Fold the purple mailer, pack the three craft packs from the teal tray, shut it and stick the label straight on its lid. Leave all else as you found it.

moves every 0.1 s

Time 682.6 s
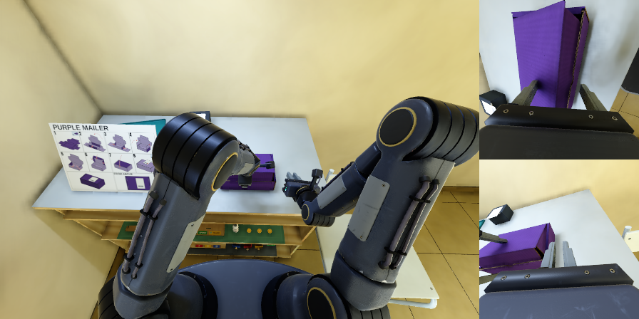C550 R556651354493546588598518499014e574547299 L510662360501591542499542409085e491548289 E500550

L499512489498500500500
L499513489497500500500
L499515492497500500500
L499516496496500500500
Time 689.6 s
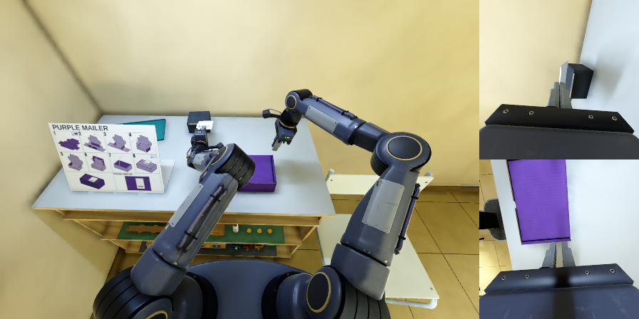C550 R541645383479598500501500600011e596582317 L464650420496512599500599488000e500592317 E500550

L537499461499501499500
L538499460
L537499461499501500500
L538500460
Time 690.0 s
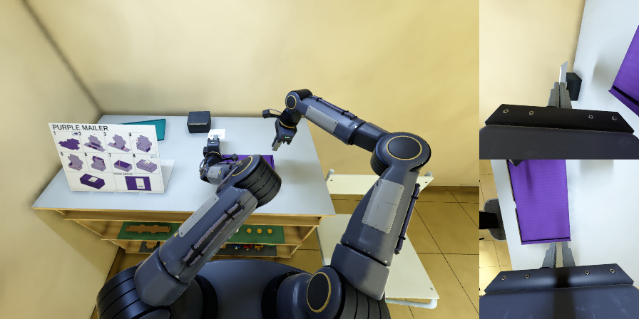C550 R541645383479598500501500600011e596582317 L480650404497513599500599487000e514587304 E500550

L537499460499500500500
L537500460498501500500
L537500460
L537499460499501500500
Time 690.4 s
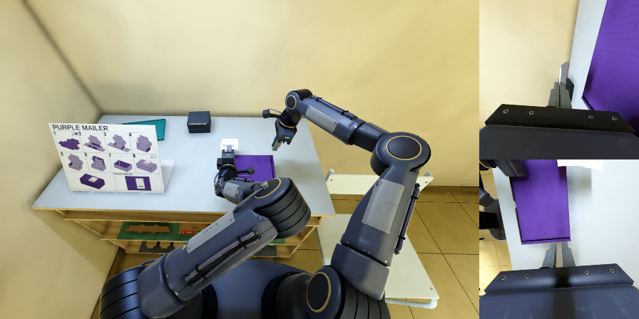C550 R541645383479598500501500600011e596582317 L496650387499515599500599485000e525584287 E500550

L537499460
L536499461499500500500
L536500461498501500500
L536499461
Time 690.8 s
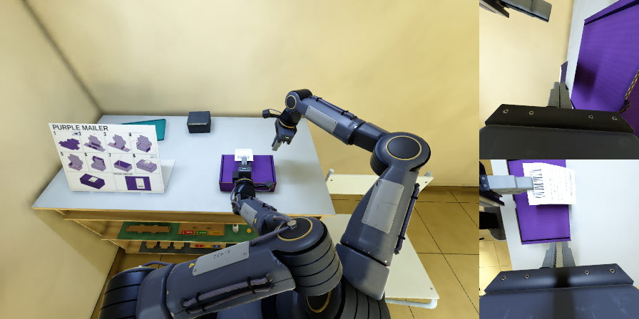C550 R541645383479598500501500600011e596582317 L510650373499517599500599483000e532583266 E500550

L534499463
L521500476499500500500
L507500491
hold
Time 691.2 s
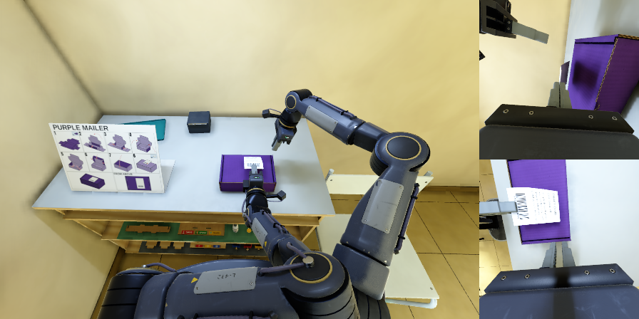C550 R541645383479598500501500600011e596582317 L519650363500518598500598482000e534583252 E500550

hold
hold
hold
hold
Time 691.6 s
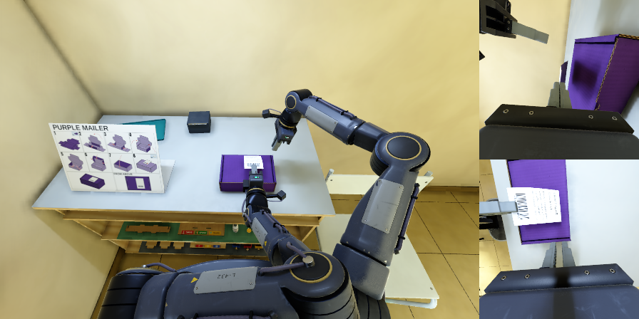C550 R541645383479598500501500600011e596582317 L519650363500518598500598482000e534583253 E500550

L499498500
hold
hold
hold
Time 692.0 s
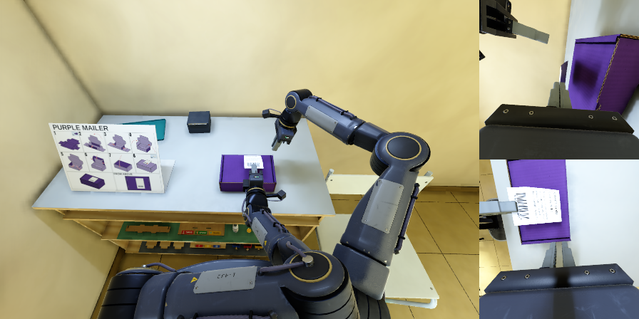C550 R541645383479598500501500600011e596582317 L519650363500518598500598482000e534583253 E500550

R481502499500500495500 L498508500501501499500e501503511
R463505499500500490500 L496516502e502508517
R453506499500499487500 L495518502501501500500e501508519
R457508498500499488500 L497515499e499503519
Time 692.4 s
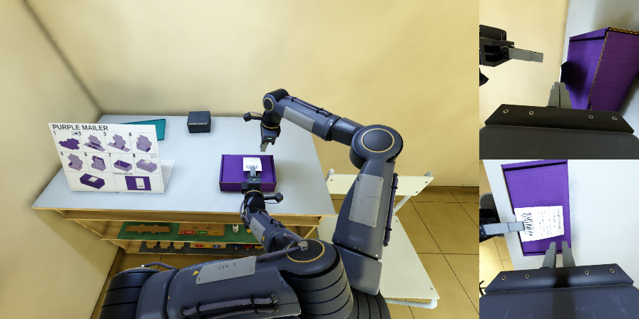C550 R529647383490599500501500600011e584581323 L518655364501517598500598483000e534585258 E500550

R466513497501500491500 L499513496e499501516
R477521497501500494500 L499512496e499503513
R489525497500500496500 L500512496e499504511
R495526497 L499511496e499504511
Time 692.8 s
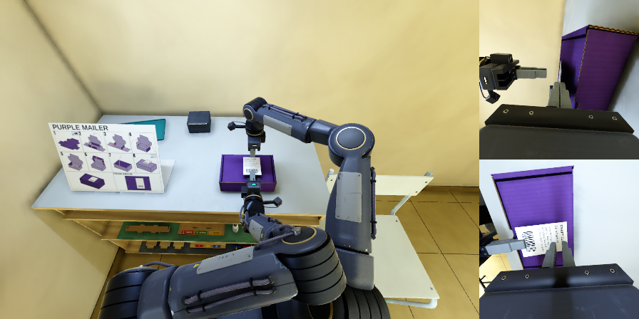C550 R519655382500600500500500600011e573584327 L518660363501517599500599483000e534586264 E500550

R499523498 L499507497
R500520499
R499519499
R499517499
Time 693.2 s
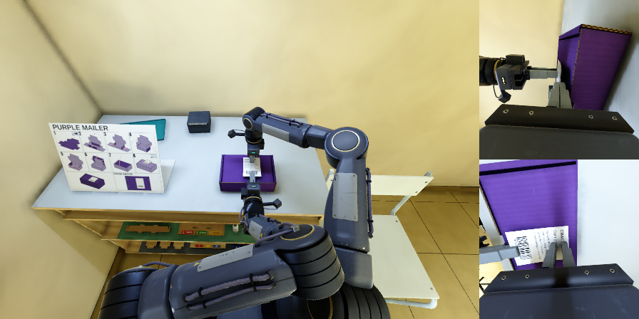C550 R519665382501600500501500600011e573588329 L518663362501517599500599483000e534587265 E500550

R499510499
L499499499500500500514
R500507499500500500500 L499498499
L500496499
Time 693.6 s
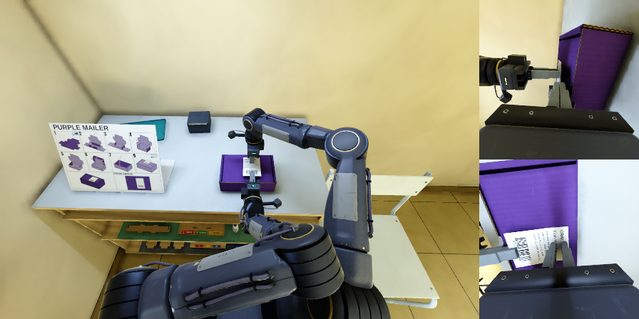C550 R519665383500600501501499600011e573588329 L518662363501517599500599483000e534587266 E500550

hold
L499498497
L499498489
R500505499 L499497479
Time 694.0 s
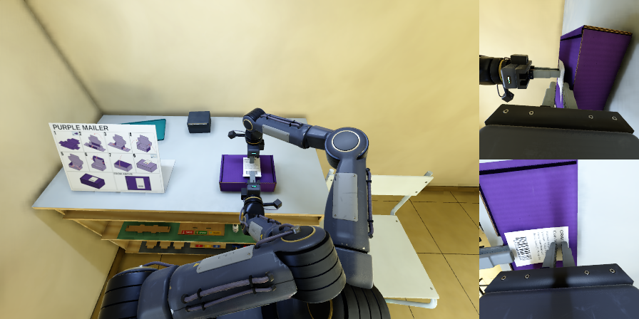C550 R519665382500600501500499600011e573588329 L518661360501517599500599483014e533586264 E500550

R500496498 L499494472
R499487496 L499489471
R499486481e510489494 L499484467
R499492467e517487491 L498481466
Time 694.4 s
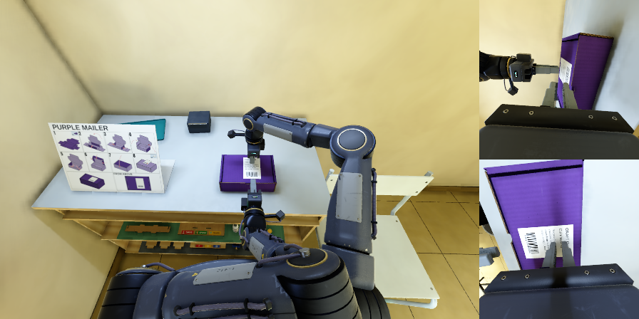C550 R519662377500600500500500600011e575586327 L518656347502517598500598483014e533580253 E500550

R500503473 L498487478
R499509490
R499513499
R499512500 L499500500
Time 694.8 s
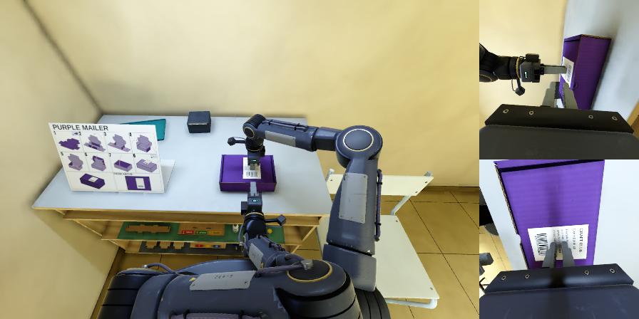C550 R519665373500600501500499600011e578585326 L518654344501517598500598483014e531577249 E500550

R499507499
R499504499
R499495499
R499486496
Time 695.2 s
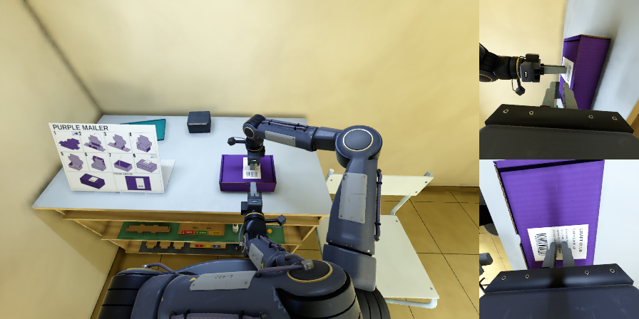C550 R519664373500600501501499600011e578585326 L518654344501517598500599483014e531577249 E500550

R499485481
R499493467e513488491
R499503474
R499510489
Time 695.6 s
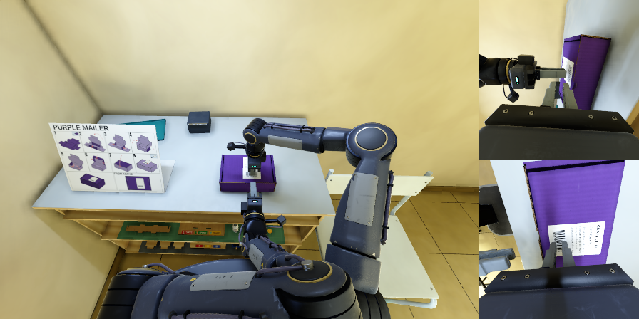C550 R519663364500600501500499600011e581580324 L518654344501517599500599483014e531577249 E500550

R499513499
R499512500
R499507499
hold
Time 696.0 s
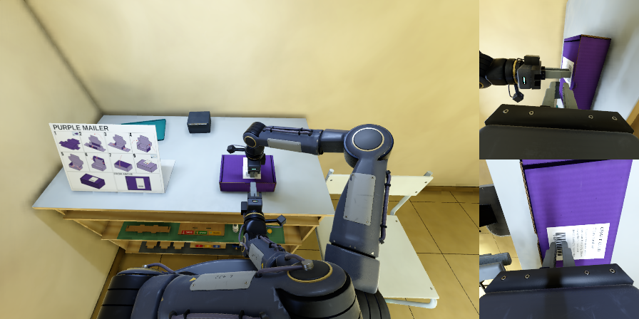C550 R519666364500600501501499600011e581582325 L518654344501517599500599483014e531577249 E500550

hold
hold
hold
R501485498 L491492497495500500526
R505466497500501501529 L483485494489500500500
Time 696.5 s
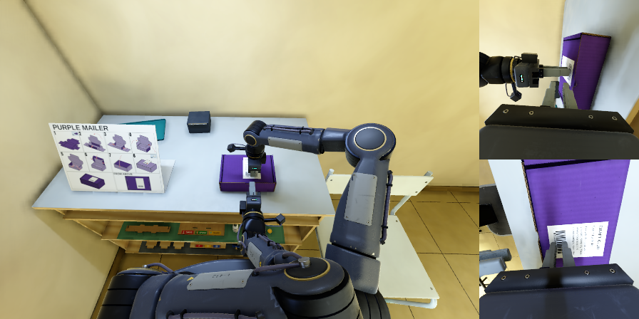C550 R519662363500600501501499600011e581581323 L516653343501522598500598478014e530575249 E500550

R515458495502503502500 L478482491487500500500
R527464491503505504500e531479474 L478483491487500500500
R536470489504506505500 L479483492487500500500
R538473489504506505500 L479483492487499500500e454454507
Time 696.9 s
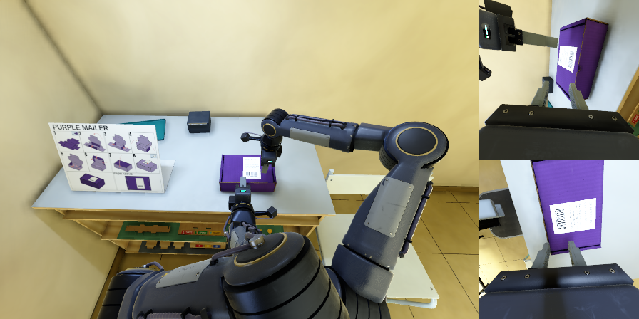C550 R531648360494600506508495600040e593571313 L507645340501540591500591460040e515555251 E500550

R538473489504506505500 L478482491487499500500
R537474489504506505500 L477482492487500500500
R537475489504506505500 L478483492487500500500
R536475490504506504500e521485459 L479484491487500500500
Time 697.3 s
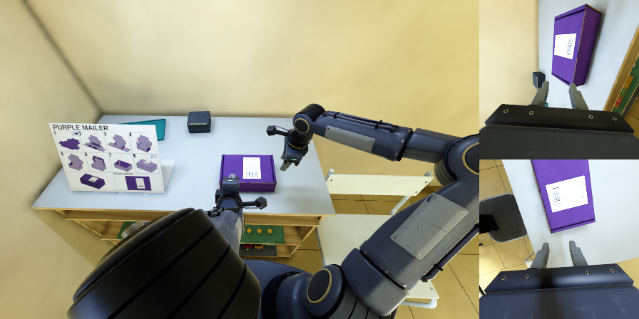C550 R548637356488598513518489598040e605562295 L498639337501557582500582443040e495539249 E500550

R521484493 L488490493492500500500
R507494496500501501500
hold
R499500500
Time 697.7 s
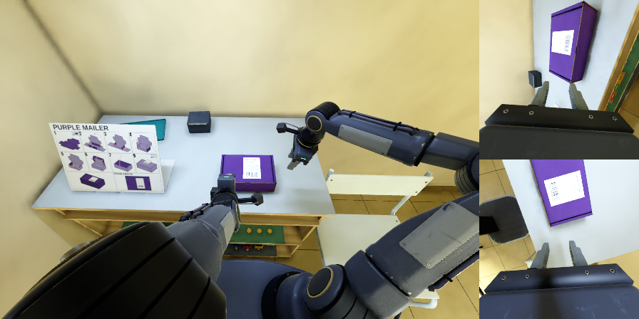C550 R551634355486598514520489597040e609560288 L496637336501561579500579439040e489536246 E500550

hold
hold
hold
R499499498
hold
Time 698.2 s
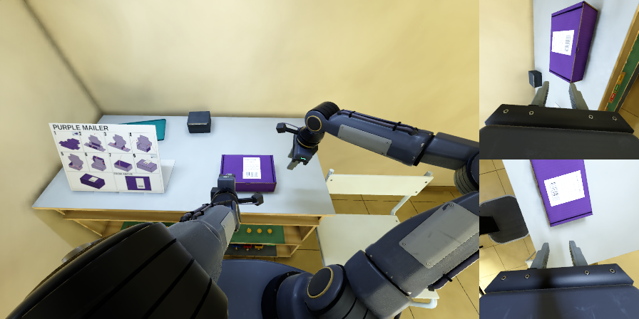C550 R551634355486598514520489597040e609560288 L496637336501561579500579439040e489536246 E500550

hold
hold
hold
hold
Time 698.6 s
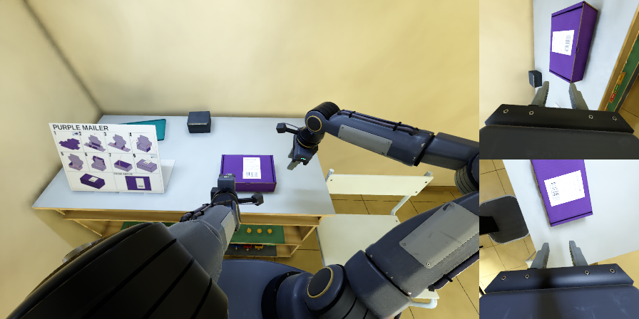C550 R551634355486598514520489597040e609560288 L496637336501561579500579439040e489536246 E500550

hold
hold
hold
hold
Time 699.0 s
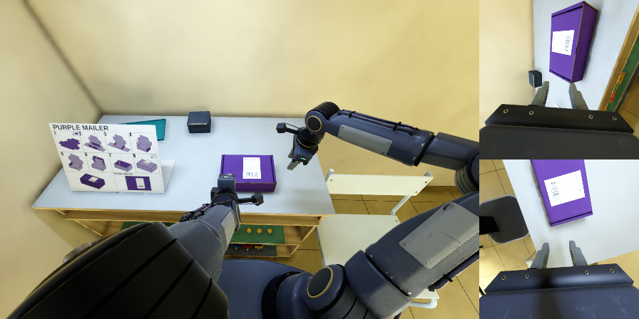C550 R551634355486598514520489597040e609560288 L496637336501561579500579439040e489536246 E500550

done
